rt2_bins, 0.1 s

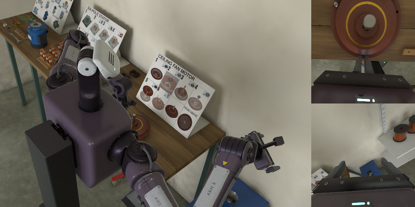R 464 -461 426, 81 -9 -57, -34 -88 -33, 110. L 337 200 58, 0 0 -100, -6 -100 0, 8. Base. Camera -364 -667 1266, 55 50 -67, 73 -68 9

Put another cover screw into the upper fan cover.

0 128 128 128 128 128 128 0 128 129 126 128 128 128 255 128 128 128
